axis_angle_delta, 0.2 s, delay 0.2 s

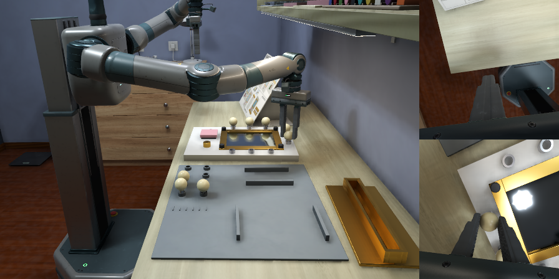R 772 -188 61, 0 0 -100, -85 52 0, 34. L 401 340 301, 0 0 -100, 0 -100 0, 0. Base. Camera 557 -1406 512, -6 93 -36, 100 5 -3

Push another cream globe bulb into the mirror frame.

right position: 0.0 -0.1 -0.5; rotation: -0.53 0.84 0.11 0.3; gripper: 2.6
left position: 0.2 -0.1 0.0; rotation: 0.74 0.67 0.00 0.2; gripper: 0.0
base: 0.0 0.0 0.0
